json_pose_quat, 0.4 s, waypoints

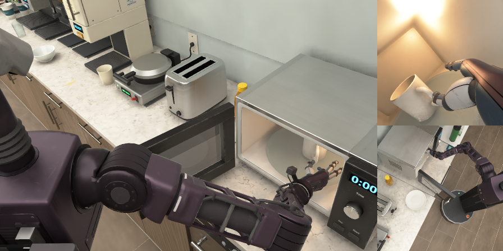R 415 -602 122, 98 -5 -19, -6 -100 -4, 64, tips 14 41 102, 20 107 95, 4 129 86, -11 63 102, -23 59 91. Camera -300 -331 896, 76 10 -64, 5 -99 -10
{"arm": {"position": [0.415, -0.602, 0.122], "rotation": [0.001, 0.771, -0.036, 0.636], "gripper": 0.064, "thumb": [0.014, 0.041, 0.102], "index": [0.020, 0.107, 0.095], "middle": [0.004, 0.129, 0.086], "ring": [-0.011, 0.063, 0.102], "little": [-0.023, 0.059, 0.091]}}

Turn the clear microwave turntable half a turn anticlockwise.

{"arm": {"position": [0.406, -0.548, 0.134], "rotation": [-0.111, 0.730, -0.101, 0.667], "index": [0.021, 0.109, 0.093]}}
